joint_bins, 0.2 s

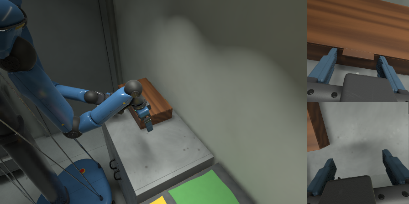R joints 16 7 120 3 -115 -12, 469 -319 195, 21 -1 -98, -4 -100 0, 94. L joints -45 -8 96 -50 -49 63, 487 -6 85, 86 -4 -50, -5 -100 0, 80. Torso joints 844. Base. Camera 175 -903 880, 38 66 -65, 86 -50 0

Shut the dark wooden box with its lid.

128 128 128 128 128 128 255 128 127 129 128 128 128 221 128 128 128 128
